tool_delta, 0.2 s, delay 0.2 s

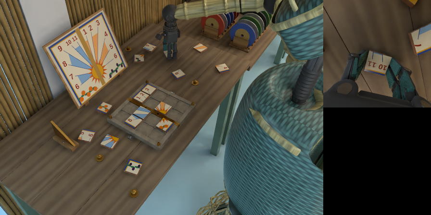R 47 1075 1375, 0 100 0, -29 0 96, 61. Base. Camera 1095, 0 74 67, 100 0 0

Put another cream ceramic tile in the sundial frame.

R500500500499500500492 B500500500
